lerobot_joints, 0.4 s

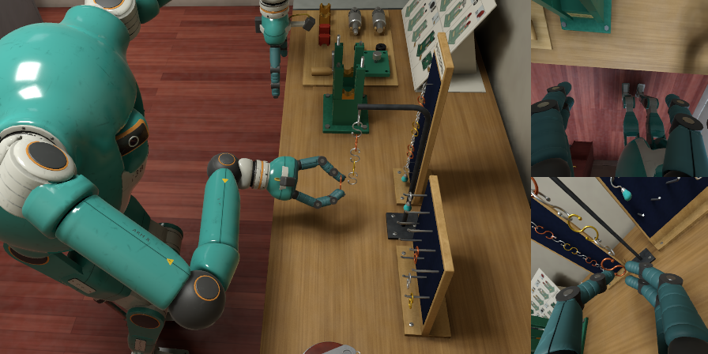R joints 74 41 -73 120 -18 -90 -136, 567 -50 122, 97 5 -23, -12 -73 -67, 14, tips 0 -16 145, 12 16 147, -12 15 147. L joints 103 74 -57 117 -76 100 -21, 434 200 229, 0 0 -100, 0 -100 0, 126, tips 0 75 145, 12 -74 147, -12 -74 147. Torso joints 411. Base. Camera 514 -759 940, -9 66 -74, 100 7 -6
{"right_j1.pos": 74.4, "right_j2.pos": 41.1, "right_j3.pos": -73.4, "right_j4.pos": 120.2, "right_j5.pos": -17.9, "right_j6.pos": -90.2, "right_j7.pos": -135.9, "right_grip.pos": 11, "right_thumb_x.pos": 0.0, "right_thumb_y.pos": -15.6, "right_thumb_z.pos": 145.4, "right_index_x.pos": 11.5, "right_index_y.pos": 15.8, "right_index_z.pos": 146.8, "right_middle_x.pos": -11.5, "right_middle_y.pos": 15.3, "right_middle_z.pos": 146.7, "left_j1.pos": 103.3, "left_j2.pos": 74.1, "left_j3.pos": -57.3, "left_j4.pos": 117.1, "left_j5.pos": -76.1, "left_j6.pos": 99.9, "left_j7.pos": -21.0, "left_grip.pos": 100, "left_thumb_x.pos": 0.0, "left_thumb_y.pos": 75.1, "left_thumb_z.pos": 145.4, "left_index_x.pos": 11.5, "left_index_y.pos": -74.1, "left_index_z.pos": 146.5, "left_middle_x.pos": -11.5, "left_middle_y.pos": -74.1, "left_middle_z.pos": 146.5, "t1.pos": 411.4, "forward.pos": 0.0, "left.pos": 0.0, "turn_left.pos": 0.0}

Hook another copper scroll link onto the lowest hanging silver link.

{"right_j1.pos": 75.9, "right_j2.pos": 40.1, "right_j3.pos": -72.5, "right_j4.pos": 116.2, "right_j5.pos": -16.3, "right_j6.pos": -87.3, "right_j7.pos": -135.9, "right_grip.pos": 10, "right_thumb_x.pos": 0.0, "right_thumb_y.pos": -13.8, "right_thumb_z.pos": 145.8, "right_index_x.pos": 11.5, "right_index_y.pos": 13.8, "right_index_z.pos": 146.4, "right_middle_x.pos": -11.5, "right_middle_y.pos": 16.0, "right_middle_z.pos": 146.7, "left_j1.pos": 103.3, "left_j2.pos": 74.1, "left_j3.pos": -57.3, "left_j4.pos": 117.1, "left_j5.pos": -76.1, "left_j6.pos": 99.9, "left_j7.pos": -21.0, "left_grip.pos": 100, "left_thumb_x.pos": 0.0, "left_thumb_y.pos": 75.1, "left_thumb_z.pos": 145.4, "left_index_x.pos": 11.5, "left_index_y.pos": -74.1, "left_index_z.pos": 146.5, "left_middle_x.pos": -11.5, "left_middle_y.pos": -74.1, "left_middle_z.pos": 146.5, "t1.pos": 411.4, "forward.pos": 0.2, "left.pos": -0.1, "turn_left.pos": 0.0}
